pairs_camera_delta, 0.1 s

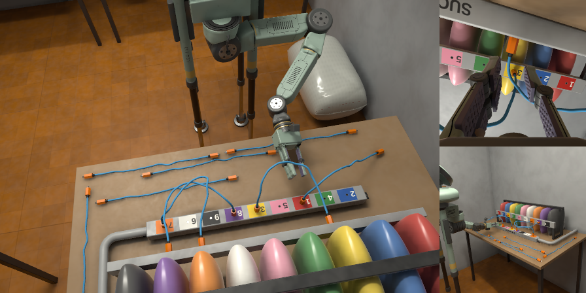R 253 82 1107, 19 90 -40, 96 -8 28, 30. Base. Camera 1078, -5 -53 -85

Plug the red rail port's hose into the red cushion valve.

position x=+8 y=-8 z=-4 rotation rx=+2.4 ry=-21.0 rz=+9.6
